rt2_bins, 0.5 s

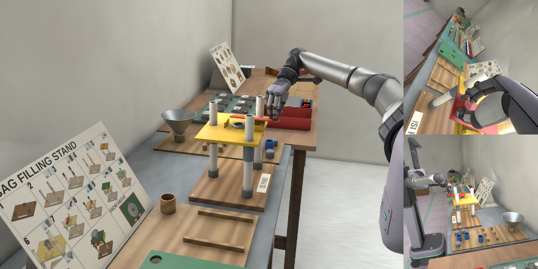R 378 -489 246, 11 18 -98, 40 89 21, 12, tips 14 25 105, 21 51 105, 6 49 106, -8 36 47. Base. Camera 247 613 617, 29 -88 -37, -95 -31 -1

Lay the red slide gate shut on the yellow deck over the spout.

0 128 128 127 127 127 130 254 129 127 128 128 128 128 128 127 127 128 128 128 128 128 128
